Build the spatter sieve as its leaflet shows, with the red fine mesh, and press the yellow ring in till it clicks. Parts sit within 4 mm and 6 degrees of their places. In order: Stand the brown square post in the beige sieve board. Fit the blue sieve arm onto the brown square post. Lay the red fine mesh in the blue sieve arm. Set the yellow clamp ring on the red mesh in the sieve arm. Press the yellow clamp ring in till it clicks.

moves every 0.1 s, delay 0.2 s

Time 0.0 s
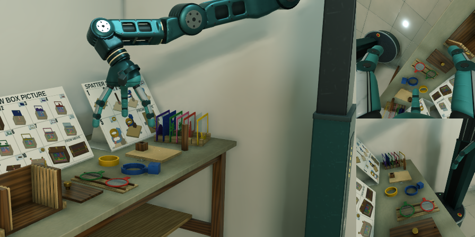C513 R463575564500600500409500542148t500416653i573542653m427542653e506508599

hold
R498507502500500502500t500506500i495497500m505497500
R494517506500499505500t500512500i490494500m510494500
R492528513501497508500t500511500i490494500m510494500
R490536519501494510500t500509500i491495500m509495500
R491540525502490510500t500506500i491495500m509495500
R493538530502487508500t500505500i491495500m509495500
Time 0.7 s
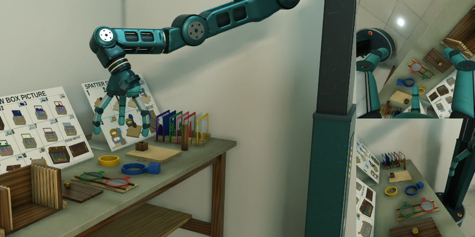C513 R460584567492600501409492540127t500428653i562536653m438536653e508516601

R495536534503484506500t500505500i491495500m509495500
R497534536503481504500t500507500i491495500m509495500
R499531539504479503500t500508500i490494500m510494500
R500529541504477502500t500508500i490494500m510494500
R501526542505476500500t500508500i490494500m510494500
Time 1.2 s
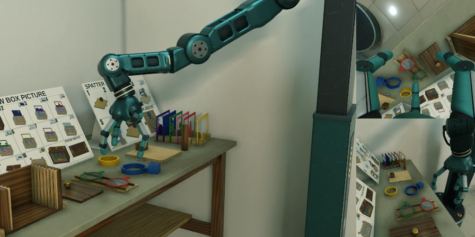C513 R457605587479598500402479507097t500439653i547527653m453527653e513532610

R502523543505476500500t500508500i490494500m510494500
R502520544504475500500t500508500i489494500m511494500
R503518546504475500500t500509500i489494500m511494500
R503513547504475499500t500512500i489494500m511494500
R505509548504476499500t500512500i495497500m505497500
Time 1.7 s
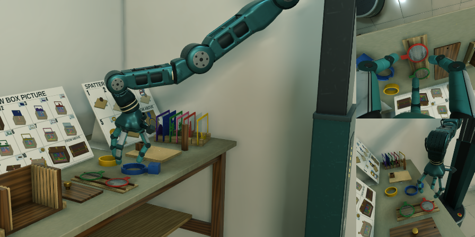C513 R458617610479598498409480463064t500452653i532518653m468518653e516540620

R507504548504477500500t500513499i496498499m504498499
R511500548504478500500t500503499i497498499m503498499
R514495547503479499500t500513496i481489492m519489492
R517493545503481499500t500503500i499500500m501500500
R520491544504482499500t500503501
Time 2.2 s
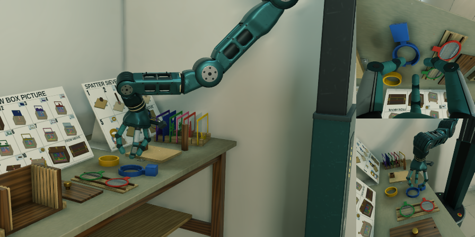C513 R462618636482598496433484428037t500467651i521512651m479512651e527553631

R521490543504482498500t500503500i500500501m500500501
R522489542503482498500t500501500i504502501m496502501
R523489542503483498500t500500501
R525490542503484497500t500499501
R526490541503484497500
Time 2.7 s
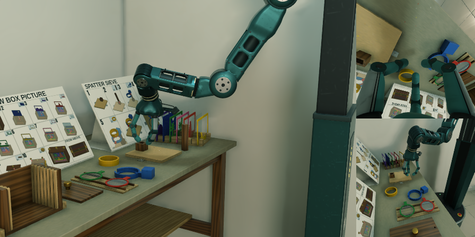C513 R473614657485599496457490411034t500472652i521512651m479512651e538560638

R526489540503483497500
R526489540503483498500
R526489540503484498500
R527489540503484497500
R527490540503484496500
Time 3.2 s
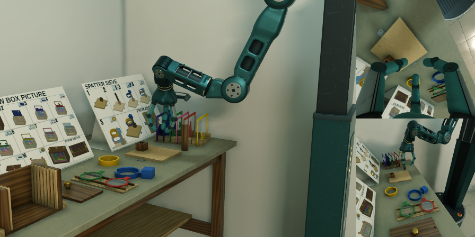C513 R488607681491600497488496401039t500472652i524514652m476514652e551566645

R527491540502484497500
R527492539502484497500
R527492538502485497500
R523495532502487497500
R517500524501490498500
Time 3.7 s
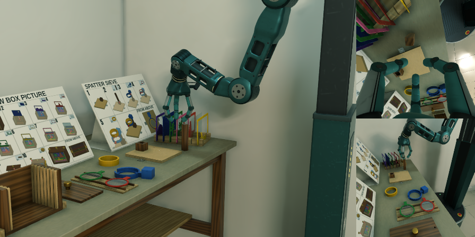C513 R501603700497600499514499401039t500472652i524514652m476514652e557568649

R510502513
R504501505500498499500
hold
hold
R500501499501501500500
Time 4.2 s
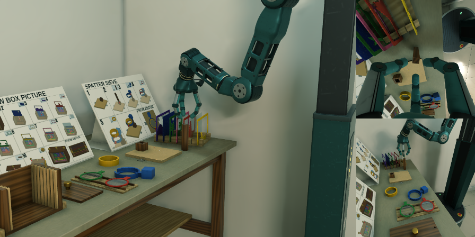C513 R508602709500600500526500403039t500472652i524514652m476514652e560568653

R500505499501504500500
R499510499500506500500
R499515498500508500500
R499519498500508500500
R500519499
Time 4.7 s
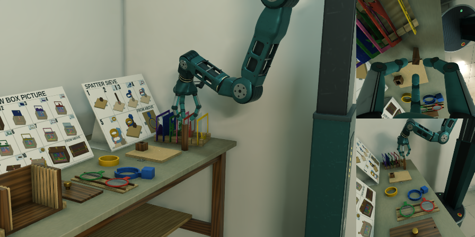C513 R508606709500600500518500402039t500472652i524514652m476514652e560568652

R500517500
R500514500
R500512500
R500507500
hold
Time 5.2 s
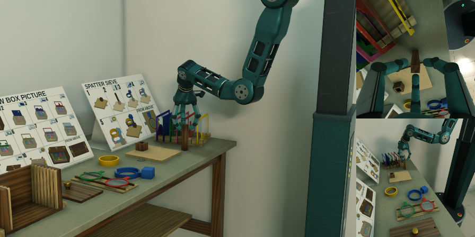C513 R507614708500600500515500401039t500472652i524514652m476514652e561568651

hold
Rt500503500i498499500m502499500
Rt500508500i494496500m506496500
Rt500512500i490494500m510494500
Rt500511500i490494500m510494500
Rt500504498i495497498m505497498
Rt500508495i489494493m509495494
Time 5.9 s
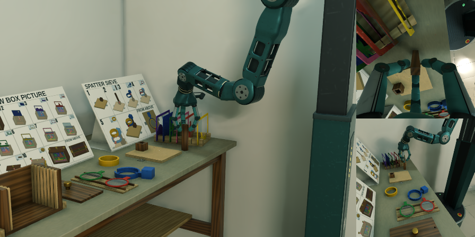C513 R508615708500600500515500401023t500481653i518510653m483510652e561569651

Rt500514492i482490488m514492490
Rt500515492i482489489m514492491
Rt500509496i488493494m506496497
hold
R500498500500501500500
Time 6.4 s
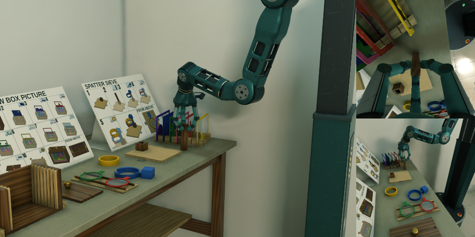C513 R507616708500600500515500401016t500482651i516509651m489507649e561569651

R499488500500502500500
R497477501501505501500
R490475505502515503500
R484479508502526505500
R481487510502532506500t500511495i488492493
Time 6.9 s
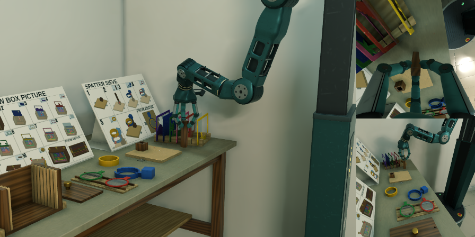C513 R507609709499600501508501400017t500482652i516509651m488507649e559568652

R480494510502533506500t500512494i486491492m508495496
R480498510501534506500t500514493i484489490m510494494
R480500510501534507500i483489490m511493494
R480501509500534508500t500514493i483489490
R481501509499533508500i483489490m510493494
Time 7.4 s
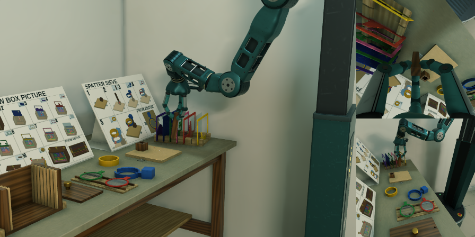C513 R496605714490599508451502413016t500482651i516509651m488507649e546561659

R482501508498533508500i483489490
R482502508498534509500i483489490
R482502508497534509500i483488490
R482501508496533509500i483488490
R482500507496533509500i483488490
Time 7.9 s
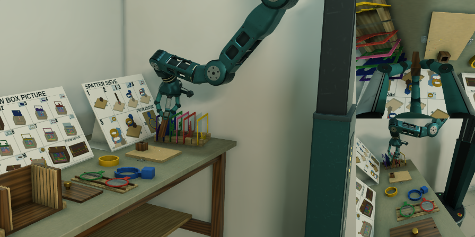C513 R486606719482597514410489457016t500482651i516509651m489507649e534551667

R483500506496533509500i483488490
R484499506495533510500i484488490m510493495
R485497505494533510500t500515493i484488490m509493495
R486495504493532509500i484488489m509493494
R487494503492532509500i484488489m510493494
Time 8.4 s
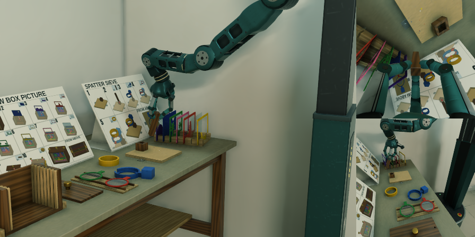C513 R477606722475595519406472517016t500482651i516509651m489507650e526539676

R488493502492533509500i484488489m509493494
R490492500491533508500i484488489m509493494
R493490499490532507500i484487489m509493494
R495490498490532507500i484487490m509493495
R497489496490532506500i484487490m509493495
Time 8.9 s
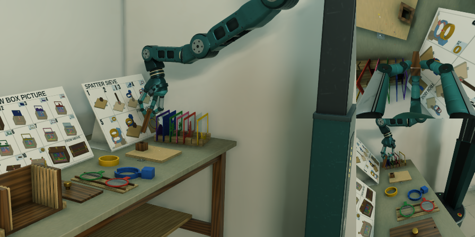C513 R470602723473594521438467571016t500482652i516509651m489506649e525531682

R501488495489532505500i484487490m509493495
R505487494489533503500t500515492i484487489m509493494
R508488494489533502500i484487489m509493494
R512489493489533501500i484487489m509493494
R517490492489532500500i484487490m509493495
